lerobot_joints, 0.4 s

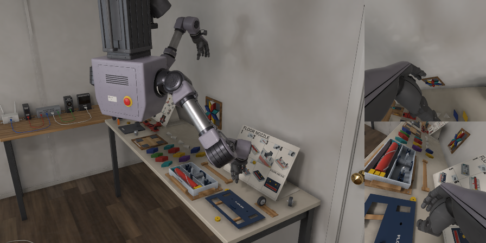R joints -33 46 115 48 -50 -20, 290 -404 113, -14 -10 -99, 82 55 -17, 28, tips 15 25 124, 22 68 125, 5 69 125, -11 40 66, -27 38 59. L joints 81 -21 66 164 111 -171, 643 -31 668, 0 0 -100, -100 0 0, 96, tips 15 12 123, 26 -105 124, 5 -106 125, -16 -106 122, -40 -102 103. Torso joints 785. Base. Camera -1078 -918 967, 80 49 -35, 51 -86 -2
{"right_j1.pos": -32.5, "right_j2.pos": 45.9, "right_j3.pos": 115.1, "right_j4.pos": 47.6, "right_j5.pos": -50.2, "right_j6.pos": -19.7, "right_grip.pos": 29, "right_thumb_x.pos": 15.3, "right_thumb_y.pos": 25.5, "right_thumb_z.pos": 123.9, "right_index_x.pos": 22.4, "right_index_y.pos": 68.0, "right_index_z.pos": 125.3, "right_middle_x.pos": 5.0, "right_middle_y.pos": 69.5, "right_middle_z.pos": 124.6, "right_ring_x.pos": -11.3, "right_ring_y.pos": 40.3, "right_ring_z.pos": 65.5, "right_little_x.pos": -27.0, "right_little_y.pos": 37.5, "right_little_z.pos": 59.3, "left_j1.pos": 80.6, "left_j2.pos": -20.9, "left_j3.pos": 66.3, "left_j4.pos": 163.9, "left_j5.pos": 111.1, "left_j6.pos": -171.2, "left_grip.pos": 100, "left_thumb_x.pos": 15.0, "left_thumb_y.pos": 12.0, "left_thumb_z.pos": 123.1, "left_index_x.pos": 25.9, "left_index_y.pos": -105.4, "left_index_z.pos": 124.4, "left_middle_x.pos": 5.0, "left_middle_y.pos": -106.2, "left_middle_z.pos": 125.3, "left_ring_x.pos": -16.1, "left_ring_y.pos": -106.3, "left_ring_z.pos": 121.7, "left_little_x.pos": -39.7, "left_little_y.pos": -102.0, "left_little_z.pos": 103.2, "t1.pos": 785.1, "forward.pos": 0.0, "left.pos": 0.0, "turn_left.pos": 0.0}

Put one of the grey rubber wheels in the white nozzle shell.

{"right_j1.pos": -37.4, "right_j2.pos": 49.9, "right_j3.pos": 109.9, "right_j4.pos": 28.1, "right_j5.pos": -38.4, "right_j6.pos": 25.1, "right_grip.pos": 30, "right_thumb_x.pos": 14.7, "right_thumb_y.pos": 24.3, "right_thumb_z.pos": 124.3, "right_index_x.pos": 22.2, "right_index_y.pos": 68.7, "right_index_z.pos": 125.0, "right_middle_x.pos": 5.0, "right_middle_y.pos": 68.4, "right_middle_z.pos": 125.5, "right_ring_x.pos": -11.3, "right_ring_y.pos": 40.3, "right_ring_z.pos": 66.3, "right_little_x.pos": -27.0, "right_little_y.pos": 37.5, "right_little_z.pos": 60.1, "left_j1.pos": 80.7, "left_j2.pos": -20.9, "left_j3.pos": 66.3, "left_j4.pos": 163.9, "left_j5.pos": 111.1, "left_j6.pos": -171.2, "left_grip.pos": 100, "left_thumb_x.pos": 15.0, "left_thumb_y.pos": 11.9, "left_thumb_z.pos": 123.1, "left_index_x.pos": 25.9, "left_index_y.pos": -105.4, "left_index_z.pos": 124.4, "left_middle_x.pos": 5.0, "left_middle_y.pos": -106.2, "left_middle_z.pos": 125.3, "left_ring_x.pos": -16.1, "left_ring_y.pos": -106.3, "left_ring_z.pos": 121.7, "left_little_x.pos": -39.7, "left_little_y.pos": -102.0, "left_little_z.pos": 103.2, "t1.pos": 785.1, "forward.pos": 0.0, "left.pos": 0.1, "turn_left.pos": 0.0}
